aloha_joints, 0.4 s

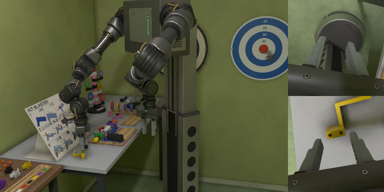R joints 47 1 -80 54 -67 -38 155, 462 -42 63, 0 0 -100, -42 -91 0, 49. L joints 67 34 -124 132 -65 -45 29, 249 250 181, 0 0 -100, 42 -91 0, 37. Torso joints 932. Base. Camera 992 1447 716, -50 -83 -25, -85 52 -3
[1.176, 0.598, -2.166, 2.312, -1.138, -0.779, 0.504, 0.34, 0.824, 0.025, -1.394, 0.936, -1.170, -0.659, 2.712, 0.45, 0.932, 0.000, 0.000, 0.000]

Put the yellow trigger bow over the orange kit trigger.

[1.176, 0.599, -2.166, 2.312, -1.138, -0.779, 0.503, 0.34, 0.814, 0.011, -1.412, 0.877, -1.113, -0.640, 2.653, 0.45, 0.932, 0.000, 0.000, 0.000]
